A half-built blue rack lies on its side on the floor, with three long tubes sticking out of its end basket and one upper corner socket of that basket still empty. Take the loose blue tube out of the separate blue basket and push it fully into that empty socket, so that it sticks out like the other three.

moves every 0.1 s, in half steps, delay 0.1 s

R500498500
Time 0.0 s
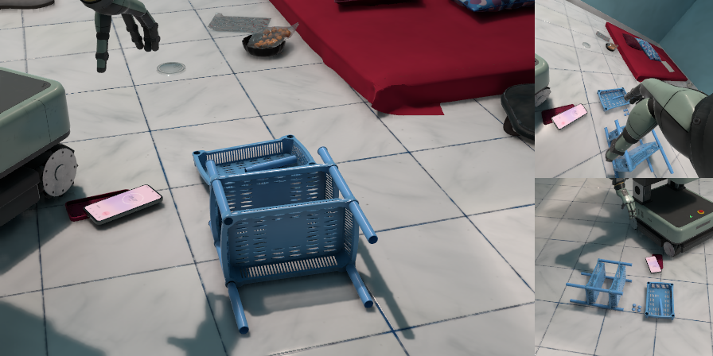C530 R432635595500600500548500588096t515488623i521606624m504606625r487607622e401581582

R507504511500498500500t500503501i500497501m500496500r500496500
R518512525500496500500t500507501i500493501m500493500r500493500
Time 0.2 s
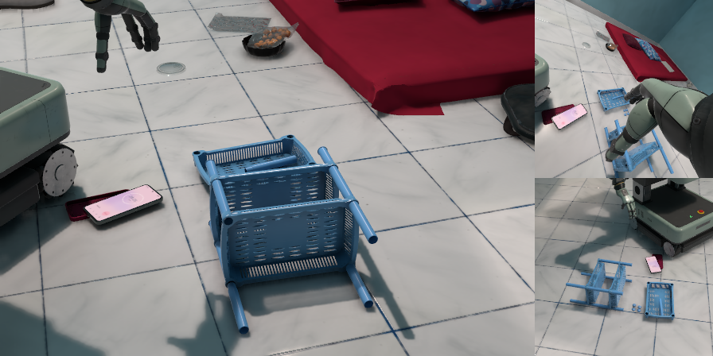C530 R432635595500600500548500588096t515488623i521606624m504606625r487606622e401581582

R532522544500490500500t500510501i500490501m500490500r500491500
R543530560498486499500t500510500i500490500m500490500r500490500
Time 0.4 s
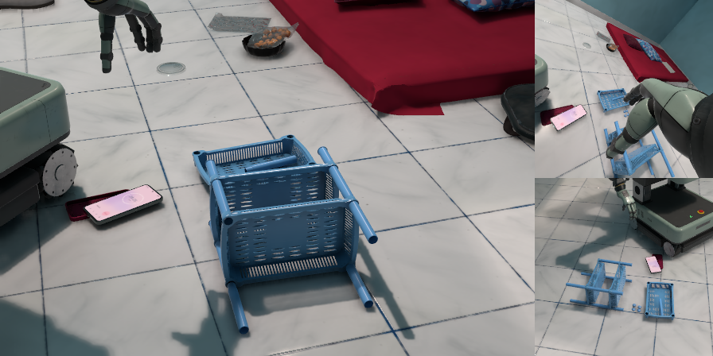C530 R434636597500600500547500588092t515493624i521599626m504601625r488601622e403581583

R555538576498480499500t500510500i500491500m500490500r500490500
R563542586499474497500t500510500i500490500m500490500r500489500
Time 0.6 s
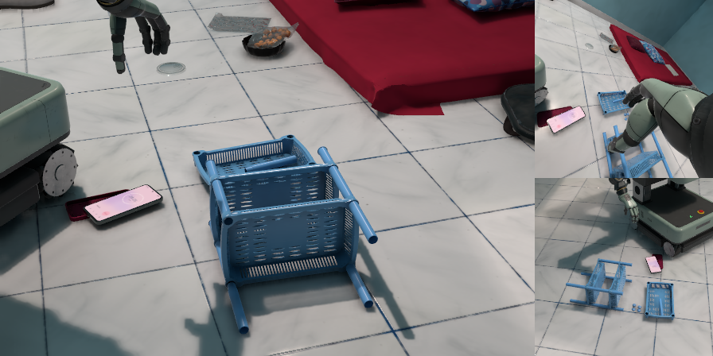C530 R438639603500600500542500591078t515500624i521593626m504594625r488594622e407584587

R567546591501470498500t500511500i500490500m500489500r500489500
R570548594501466498500t500511500i500490500m500489500r500489500
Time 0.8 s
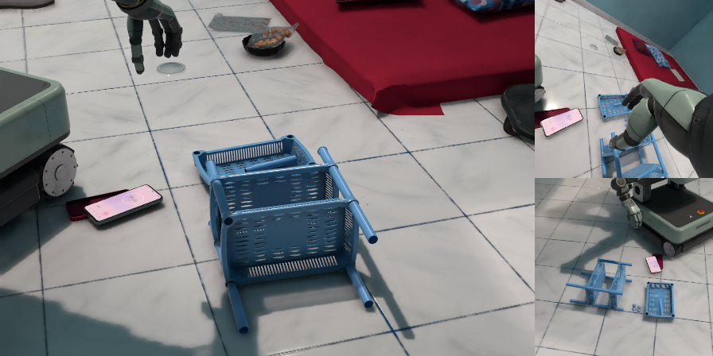C530 R444643611501600499534500594066t515506624i521586626m504587625r488587622e414587593

R570548594499464497500t500511500i500490500m500489500r500490500
R570548594499462497500t500504500i500498500m500499500r500495500
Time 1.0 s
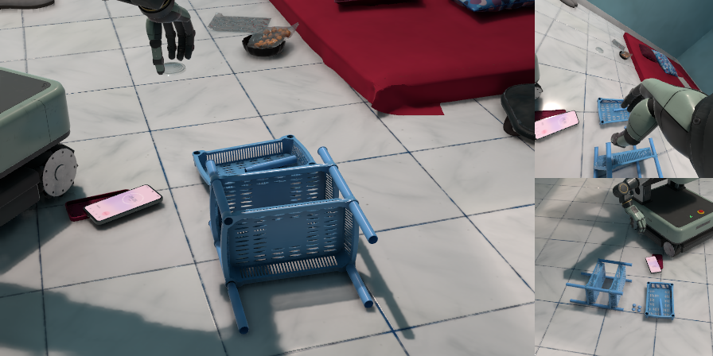C530 R451648619501600499524500597052t515513624i521580626m504580625r488580622e422591599

R568548593499460497500t501514498i500492499m500497499r500497500
R570548594501458498500t500499500i500498500m500498500
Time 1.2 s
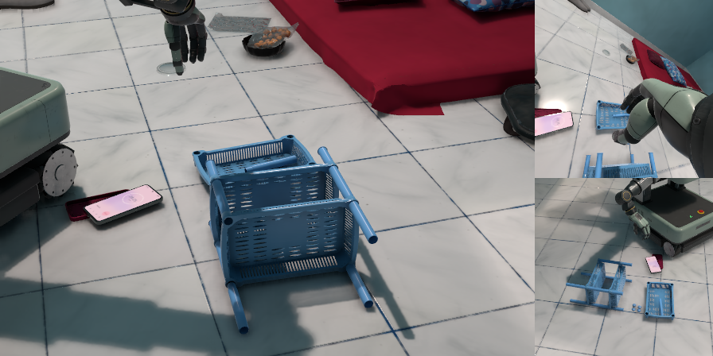C530 R457652628502600499512501599046t515517624i521577626m504578625r488577622e431595605

R570548594501458498500t500499500m500499500
R571548593502460497500i500501500m500498500
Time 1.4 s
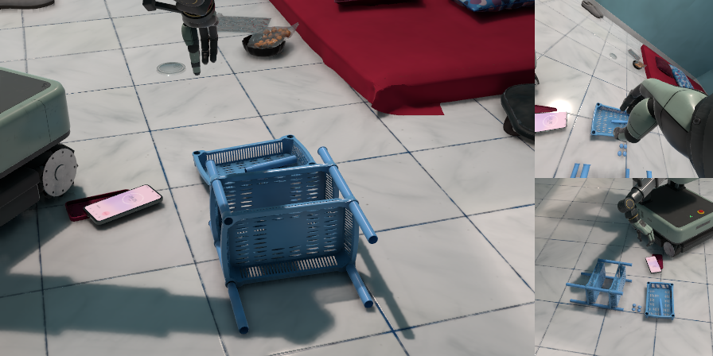C530 R463657636502600499499501600039t515521624i521574625m504576625r488576622e440599612

R569546592502460497500m500499500
R568548593501462498500
